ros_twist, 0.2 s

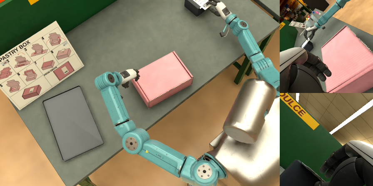R 757 -502 79, 86 -4 -50, 50 -3 86, 19, tips 15 30 124, 21 64 125, 4 64 125. L 651 159 169, 9 -10 -99, -1 100 -10, 38, tips 15 -21 125, 21 -73 125, 4 -74 126. Base. Camera 66 491 1527, 34 -22 -91, -65 -76 -6

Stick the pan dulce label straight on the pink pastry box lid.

right_twist: {linear: {x: 0.000, y: 0.000, z: 0.000}, angular: {x: 0.00, y: 0.00, z: 0.00}}
right_gripper: {position: 0.013}
right_thumb: {thumb_x: -0.001, thumb_y: 0.022, thumb_z: 0.002}
right_index: {index_x: 0.000, index_y: -0.024, index_z: -0.002}
right_middle: {middle_x: 0.000, middle_y: -0.022, middle_z: 0.003}
left_twist: {linear: {x: 0.000, y: 0.000, z: 0.000}, angular: {x: 0.00, y: 0.00, z: 0.00}}
left_gripper: {position: 0.037}
left_thumb: {thumb_x: 0.000, thumb_y: 0.000, thumb_z: 0.000}
left_index: {index_x: 0.000, index_y: 0.000, index_z: 0.000}
left_middle: {middle_x: 0.000, middle_y: 0.000, middle_z: 0.000}
cmd_vel: {linear: {x: 0.000, y: 0.000}, angular: {z: 0.00}}
